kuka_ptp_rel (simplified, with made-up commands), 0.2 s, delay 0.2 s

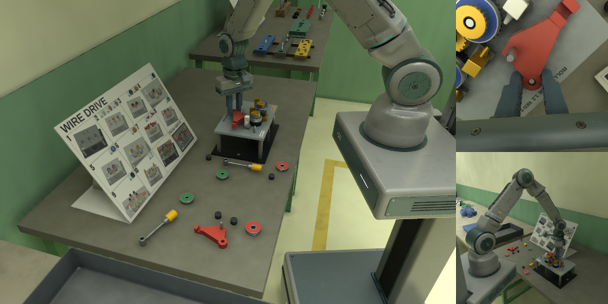R joints 16 40 -22 111 25 34 11, 457 -266 119, -1 -1 -100, 91 42 -1, 21. Torso joints 594. Base. Camera 512 746 677, -3 -81 -58, -100 4 -1

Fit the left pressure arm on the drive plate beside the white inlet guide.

PTP_REL {A1 0.25, A2 0.50, A3 0.32, A4 0.02, A5 0.28, A6 -0.55, A7 -0.24}
GRIP(0.0)
